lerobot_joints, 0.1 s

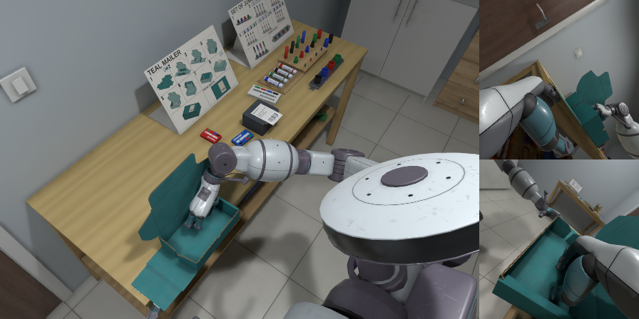R joints 58 37 -43 109 73 -75 -49, 608 -65 803, 10 2 -99, -7 100 1, 40, tips 21 29 152, 29 88 154, 6 90 154. L joints 1 14 11 100 128 -55 -25, 474 213 748, 18 -98 9, -97 -19 -14, 95, tips 21 0 153, 30 -116 154, 6 -116 154. Torso joints 453. Base. Camera 155 358 1920, 36 -50 -79, -80 -61 2
{"right_j1.pos": 57.7, "right_j2.pos": 37.1, "right_j3.pos": -42.5, "right_j4.pos": 108.9, "right_j5.pos": 73.4, "right_j6.pos": -75.1, "right_j7.pos": -48.9, "right_grip.pos": 34, "right_thumb_x.pos": 20.8, "right_thumb_y.pos": 28.6, "right_thumb_z.pos": 152.3, "right_index_x.pos": 29.2, "right_index_y.pos": 88.2, "right_index_z.pos": 153.8, "right_middle_x.pos": 5.6, "right_middle_y.pos": 90.4, "right_middle_z.pos": 154.5, "left_j1.pos": 1.4, "left_j2.pos": 13.7, "left_j3.pos": 11.2, "left_j4.pos": 99.6, "left_j5.pos": 127.5, "left_j6.pos": -55.0, "left_j7.pos": -25.3, "left_grip.pos": 80, "left_thumb_x.pos": 21.3, "left_thumb_y.pos": -0.5, "left_thumb_z.pos": 153.2, "left_index_x.pos": 29.7, "left_index_y.pos": -115.6, "left_index_z.pos": 154.4, "left_middle_x.pos": 5.6, "left_middle_y.pos": -115.8, "left_middle_z.pos": 154.4, "t1.pos": 452.7, "forward.pos": 0.0, "left.pos": 0.0, "turn_left.pos": 0.0}

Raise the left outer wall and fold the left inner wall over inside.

{"right_j1.pos": 57.5, "right_j2.pos": 37.1, "right_j3.pos": -43.2, "right_j4.pos": 108.3, "right_j5.pos": 72.3, "right_j6.pos": -75.1, "right_j7.pos": -49.2, "right_grip.pos": 37, "right_thumb_x.pos": 21.6, "right_thumb_y.pos": 25.9, "right_thumb_z.pos": 152.9, "right_index_x.pos": 29.5, "right_index_y.pos": 89.9, "right_index_z.pos": 154.7, "right_middle_x.pos": 5.7, "right_middle_y.pos": 90.5, "right_middle_z.pos": 154.4, "left_j1.pos": 1.4, "left_j2.pos": 15.3, "left_j3.pos": 10.9, "left_j4.pos": 103.9, "left_j5.pos": 125.6, "left_j6.pos": -51.8, "left_j7.pos": -22.5, "left_grip.pos": 80, "left_thumb_x.pos": 21.3, "left_thumb_y.pos": -0.5, "left_thumb_z.pos": 153.2, "left_index_x.pos": 29.7, "left_index_y.pos": -115.9, "left_index_z.pos": 154.4, "left_middle_x.pos": 5.6, "left_middle_y.pos": -116.0, "left_middle_z.pos": 154.5, "t1.pos": 451.8, "forward.pos": 0.0, "left.pos": -0.1, "turn_left.pos": 0.0}
